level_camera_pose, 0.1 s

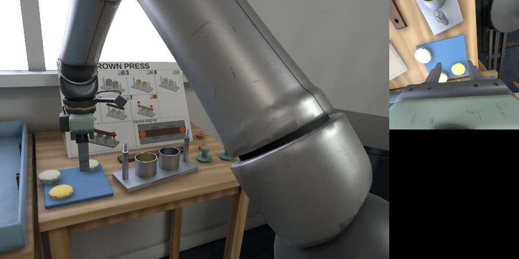R -236 331 616, 0 100 0, 35 0 -94, 62. Base. Camera 421, 3 36 93, 100 -8 0
R441583404500600500535500406062 B500500500

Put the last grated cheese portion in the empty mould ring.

R432585399500600500527500404062
